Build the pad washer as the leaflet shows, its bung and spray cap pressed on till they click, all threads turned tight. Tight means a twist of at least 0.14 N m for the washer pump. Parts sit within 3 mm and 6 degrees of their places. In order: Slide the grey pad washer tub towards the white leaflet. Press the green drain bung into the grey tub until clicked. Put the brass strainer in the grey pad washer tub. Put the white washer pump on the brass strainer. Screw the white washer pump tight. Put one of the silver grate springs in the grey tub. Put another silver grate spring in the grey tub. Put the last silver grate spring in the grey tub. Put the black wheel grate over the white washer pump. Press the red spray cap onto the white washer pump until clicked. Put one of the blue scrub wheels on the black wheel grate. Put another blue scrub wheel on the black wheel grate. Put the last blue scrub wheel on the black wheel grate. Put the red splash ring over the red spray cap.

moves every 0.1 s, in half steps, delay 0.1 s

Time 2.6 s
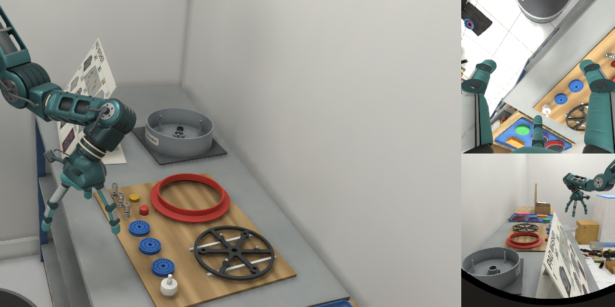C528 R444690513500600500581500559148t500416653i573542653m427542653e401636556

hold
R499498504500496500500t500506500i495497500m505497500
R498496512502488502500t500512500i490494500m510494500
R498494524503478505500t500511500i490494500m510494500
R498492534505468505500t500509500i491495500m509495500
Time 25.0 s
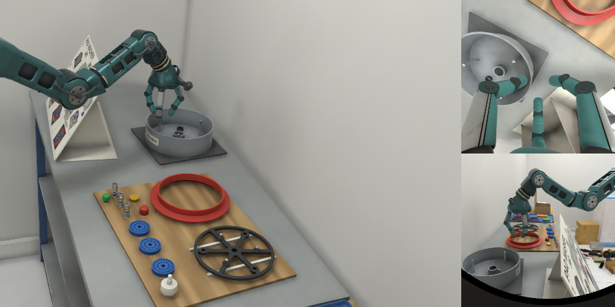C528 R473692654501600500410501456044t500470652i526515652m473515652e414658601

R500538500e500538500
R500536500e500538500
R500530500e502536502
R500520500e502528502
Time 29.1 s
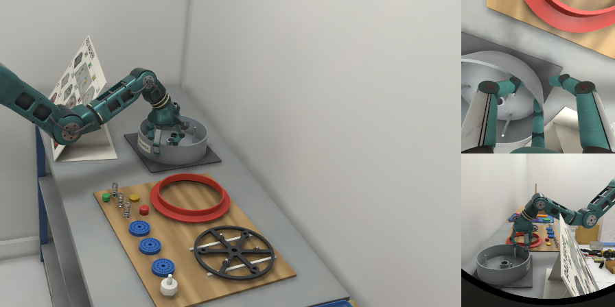C528 R476715640501600503405502469046t500469653i526515652m472516653e411679590

R486502437
R486502437m509495497
R486502437
R484502437t500505498m510494497
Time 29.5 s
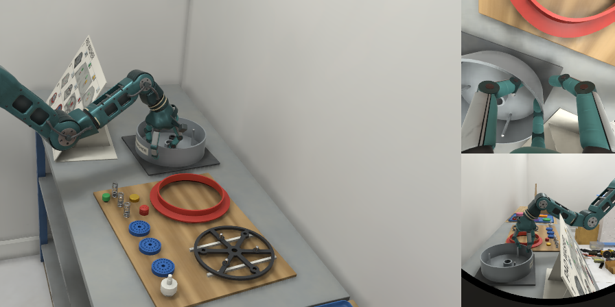C528 R474715637501600503405502469046t500469653i526515652m472516653e410682588

R486502437
R486502439t500506498
R486502439m511494496
R486502439
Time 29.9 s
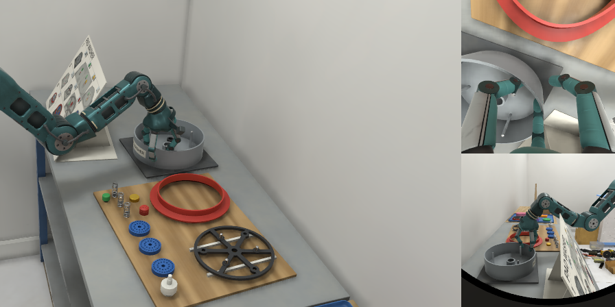C528 R473715633501600503405502469046t500469652i526515652m472516653e409684585

R489502445m512493496
R491502454
R496502474
R504502494m512493496
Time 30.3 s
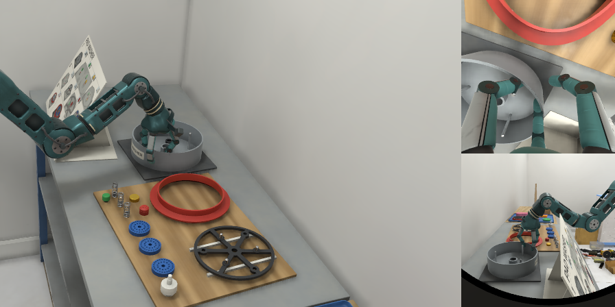C528 R472715630500600502405501469045t500470652i526515652m472516653e409684585

R506502506m512493496
R507500514t500504499
R505500512
R500500508t500497501m499500500
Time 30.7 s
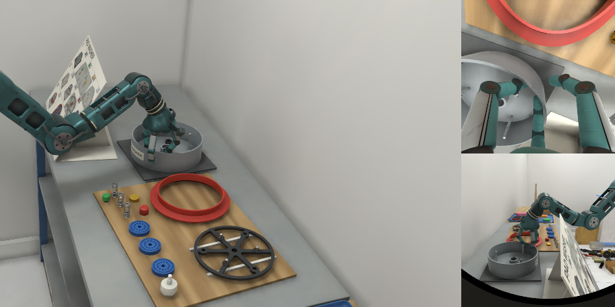C528 R474715631500600500405500469033t500475651i526515652m483510649e410682587

Rt500495502m492504503
Rm491505503
Rt500496501i501501500m491505503
R500496498t500497500i502501500
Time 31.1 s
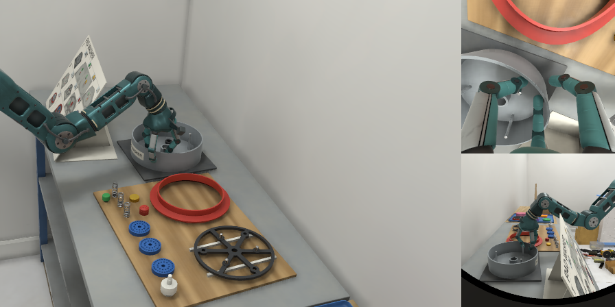C528 R473715632500600500405500469041t500470653i526515652m477513652e410682587

R500492498m496502501
R500482498m498501500
R500470498
R500452494500502500500
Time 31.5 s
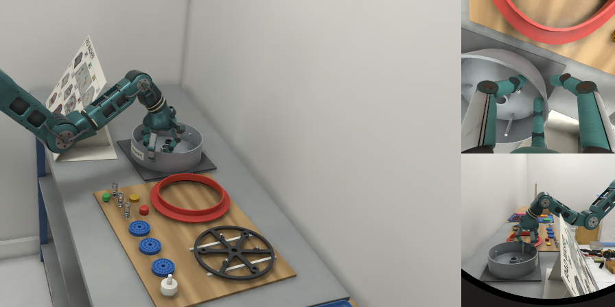C528 R473712632500600500405500469047t500468652i528516652m472516653e411681588

R493444486500506500500
R478454461500516500500
R458474432500526500500
R447494415500530500500
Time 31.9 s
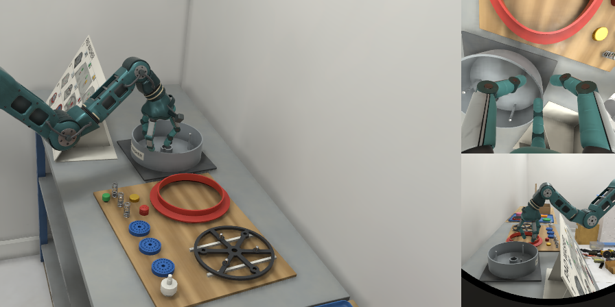C528 R470702626500600500403500477048t500468652i528516652m472516652e410683586

R445508409498528500500
R444514407498520502500
R444514407498512502500
R442510407498504502500
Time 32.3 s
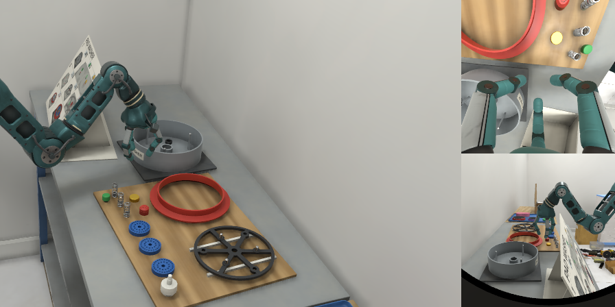C528 R458703606501600501400501495048t500468652i528516652m472516652e400692575

R445510409498498502500
R451516421498492500500
R460522436498490500500
R476524459
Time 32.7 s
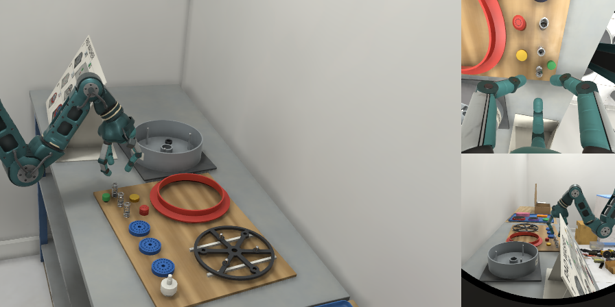C528 R446706588501600500400501492048t500468652i528516652m472516652e390699563

R487526481500498502500
R496516492
R500506498
hold
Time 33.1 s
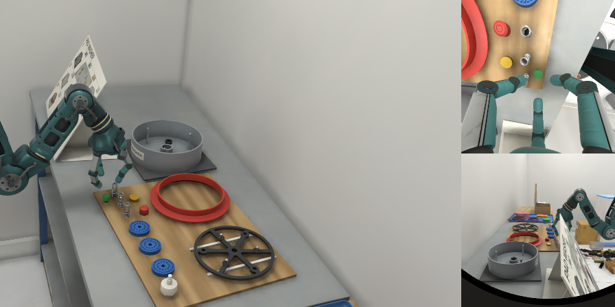C528 R444710583500600500400500490048t500468652i528516652m472516652e386700561

hold
R500510500t500503500i498499500m502499500
R500520498500498500500t500505500i496498500m504498500
R502524498t500505500
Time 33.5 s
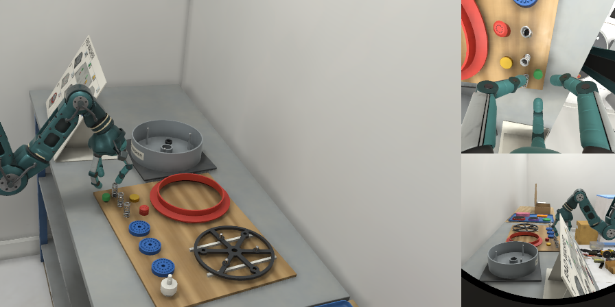C528 R444712583500600500400500490046t500469652i527516652m473516652e384701560

R502524498t500505500i496498500m504498500
R500524498t500501500i499500500m501500500
R500524500t500504499i495497498m505497498
R500526500498500500500t500501500i498499500m502499500
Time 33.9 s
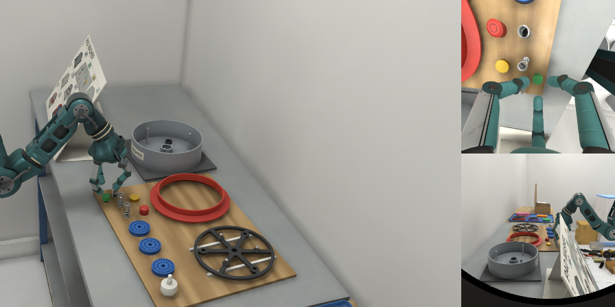C528 R444717583500600500401500490037t500474652i524514652m476514652e381702558

R500526500t500502499i498499499m502499499
R502524500t500504498i495497498m505497498
R500520500t500501500i499500500m501500500
R500512500t500503500i496498499m504498499
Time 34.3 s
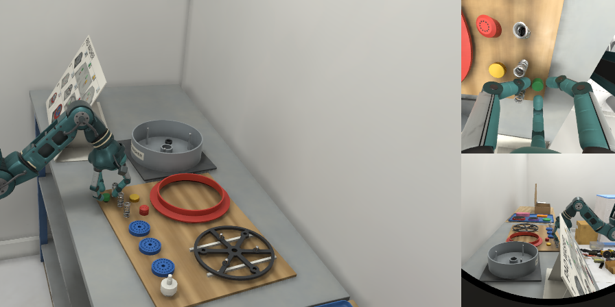C528 R444723583500600499401500489028t500478651i519511651m481511651e378702556

R500504500t500504499i494496498m506496498
Rt500498501i502501501m498501501
Rm496502502
Rt500498502i503502503m497502503
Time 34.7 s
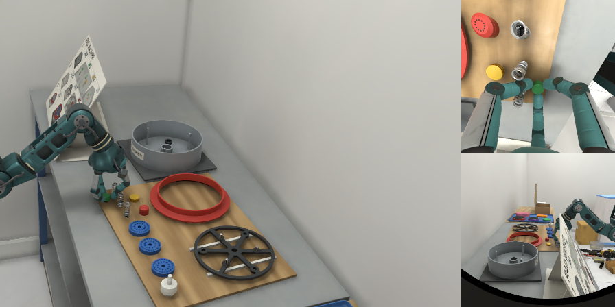C528 R444724583500600499401500489024t500479651i517510651m483510651e378702556

Rt500504500i497498501m502499501
Rt500505500i492496500m504498500
Rt500505500i495497500m505497500
Rt500504500i496498500m504498500
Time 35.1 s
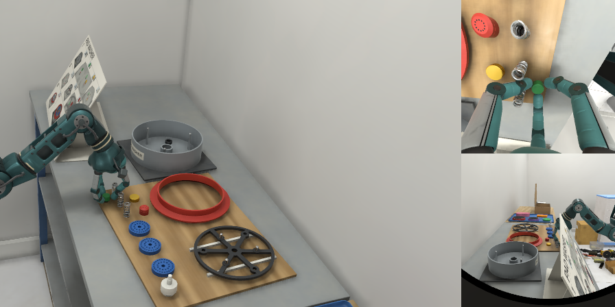C528 R444724583500600499401500490021t500481652i516509652m483510652e378702556

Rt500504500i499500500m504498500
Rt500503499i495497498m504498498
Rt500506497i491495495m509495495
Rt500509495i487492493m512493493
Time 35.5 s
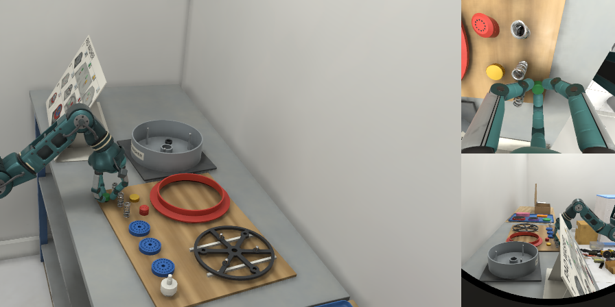C528 R444724583500600499401500490017t500483653i514508652m485509653e378702556

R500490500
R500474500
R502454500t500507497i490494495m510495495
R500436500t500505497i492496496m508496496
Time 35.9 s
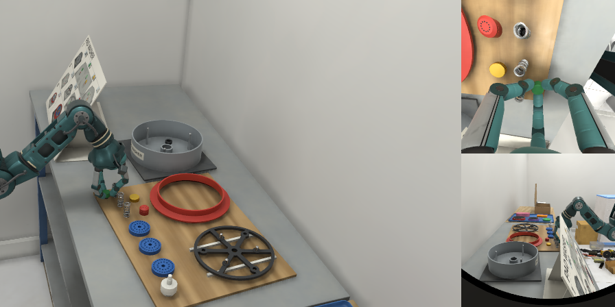C528 R444718583500600500401500490016t500483652i513508652m485509652e381702558

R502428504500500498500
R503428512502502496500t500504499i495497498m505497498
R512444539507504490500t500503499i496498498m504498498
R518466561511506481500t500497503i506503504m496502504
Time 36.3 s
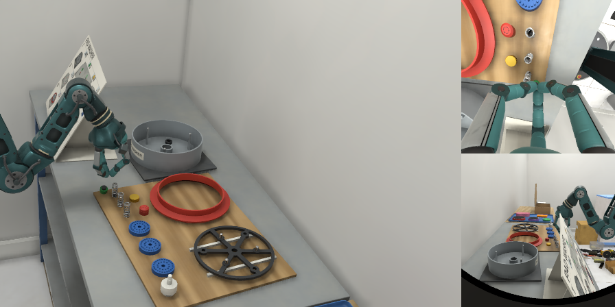C528 R446703587505600502401505491001t500490649i506504649m492504649e390699564

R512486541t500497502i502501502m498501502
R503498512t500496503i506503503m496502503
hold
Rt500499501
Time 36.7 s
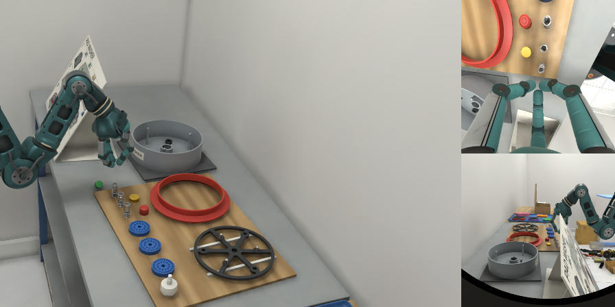C528 R447702592510599505401511493010t500486652i511506652m489506652e390698566

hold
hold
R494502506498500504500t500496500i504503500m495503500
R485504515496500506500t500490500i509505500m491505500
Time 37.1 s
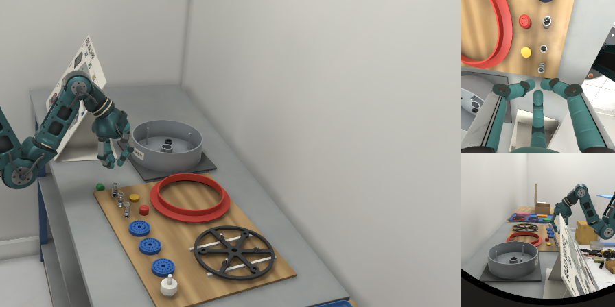C528 R447702593509599504401509493013t500485653i513507652m487507652e390698566

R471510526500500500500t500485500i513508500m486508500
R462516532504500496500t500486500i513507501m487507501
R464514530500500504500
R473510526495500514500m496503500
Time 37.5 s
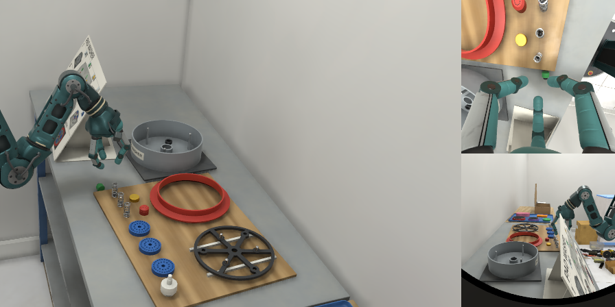C528 R439705600507600504400507493046t500468653i527515653m473516653e386699567

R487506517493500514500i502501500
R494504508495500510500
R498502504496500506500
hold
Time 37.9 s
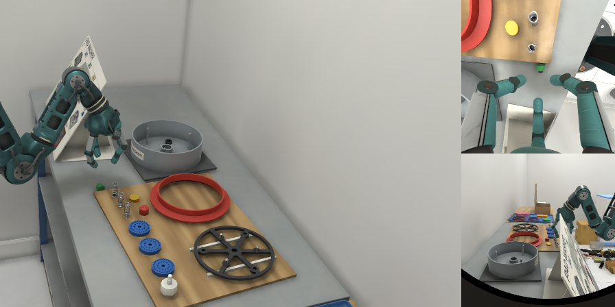C528 R437706601500600500400500493048t500468653i528516653m472516652e388698571

hold
hold
R506498504508500498500t500503500i497498500m502499500
R514496507516500497500t500502499i497498499
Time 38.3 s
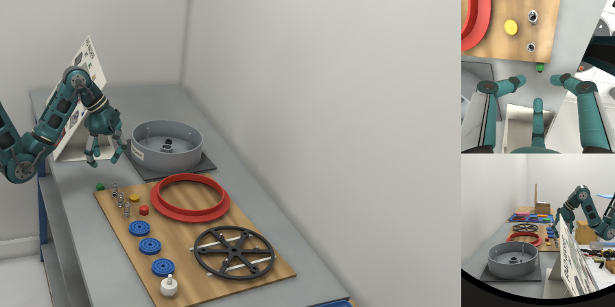C528 R438705602500600502400501493047t500468653i528516653m472516652e388698570

R519494509526498498500t500505499i493496498m507496498
R516494507534498500500t500503500i497498500m503498500
R493502490537498516500t500502500i497498499m503498499
R470510472536496532500t500500501i501500501m500500501
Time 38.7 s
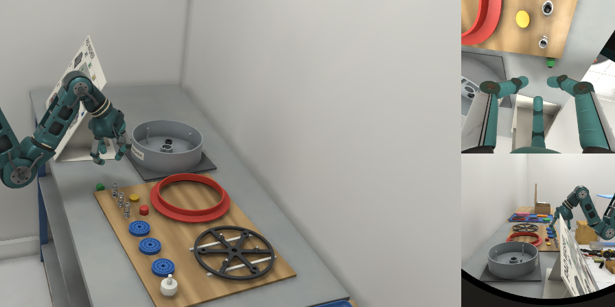C528 R439705603496597525400498492037t500472652i523513652m477513652e388699564

R472518474530496534500t500502500i498499500m502499500
R485526487522496533500t500506498i493496498m507496498
R500526498515498525500t500501500i501500500m499500500
R506520504511500515500m498501501
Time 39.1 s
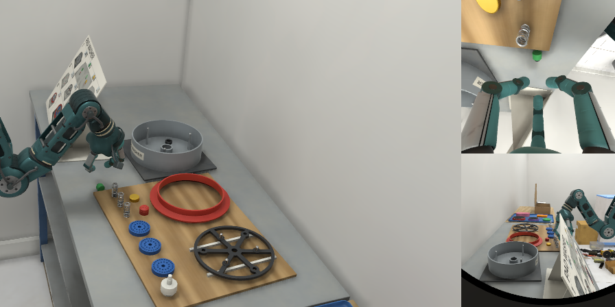C528 R435709600473587542404477487029t500476651i519511651m481511651e388700558

R504510504506500508500t500497501
hold
hold
R500500500
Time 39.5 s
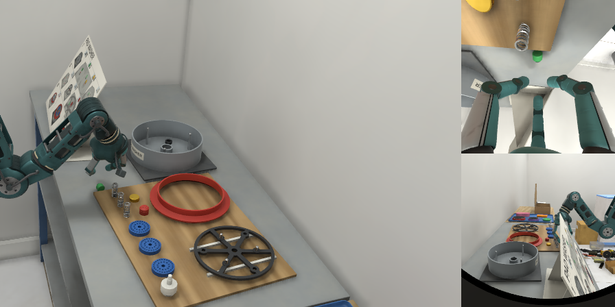C528 R436711600470585544404474487037t500473652i523513652m477513653e388700557

R502504500
R502518502
R500536502498498500500
R498550502
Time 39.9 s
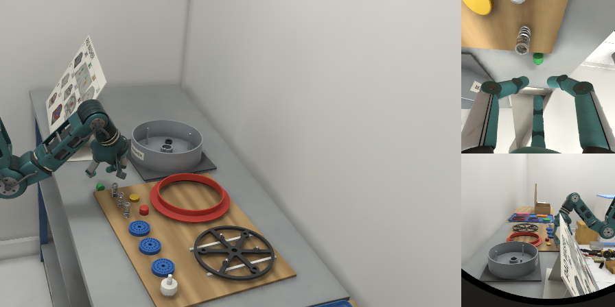C528 R436715601470585543405473486037t500473652i523513652m477513653e386701557

R500556502
R500550500
R500536500
R500518498
